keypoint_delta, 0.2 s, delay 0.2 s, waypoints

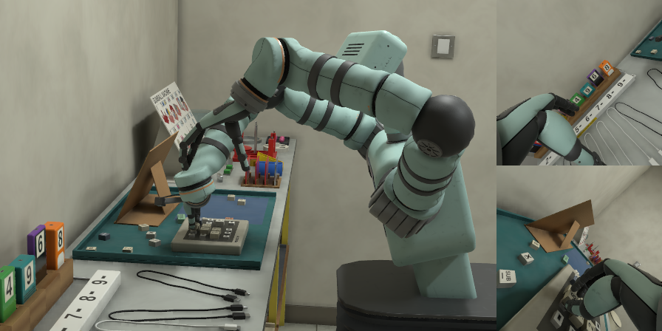R -113 551 1861, 0 94 35, 0 -35 94, 14, tips 13 26 105, 17 52 105, 3 53 105. L -45 300 1353, 0 100 0, 100 0 -8, 81, tips 13 10 103, 18 -89 104, 3 -90 105. Base. Camera 616, 1 22 98, 100 -3 0

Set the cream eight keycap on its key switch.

R498508500503496512503506486t500503499i500499500m500499500 L500500500500500500500500500 B500500500
